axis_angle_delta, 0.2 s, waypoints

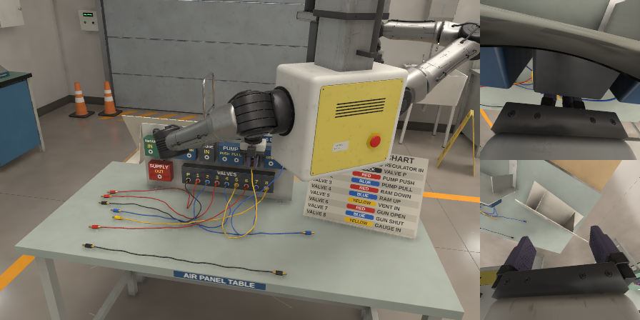R 325 -401 525, 0 0 -100, 0 -100 0, 94. L 394 45 198, 8 -5 -100, -57 -82 0, 13. Base. Camera -764 652 828, 82 -39 -43, -42 -91 3

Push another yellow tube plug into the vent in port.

right position: 0.1 -0.1 0.1; rotation: -0.58 -0.82 0.00 0.1
left position: 0.9 -0.7 0.3; rotation: -0.50 -0.87 0.00 1.5; gripper: 0.0
base: 0.0 0.0 0.0
